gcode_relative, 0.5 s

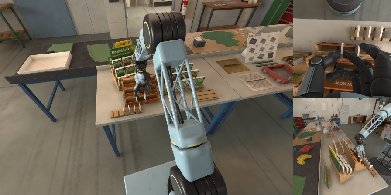R 736 -12 128, -19 -4 -98, 6 100 -6, 2, tips 0 -15 176, 30 60 178, 0 10 175, -30 -25 119. Base. Camera 17 181 859, 66 -19 -73, -28 -96 0

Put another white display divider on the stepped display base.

G91 G1 X-3.5 Y1.1 Z4.2 A-1.4 B-10.5 C0.6 S0.0
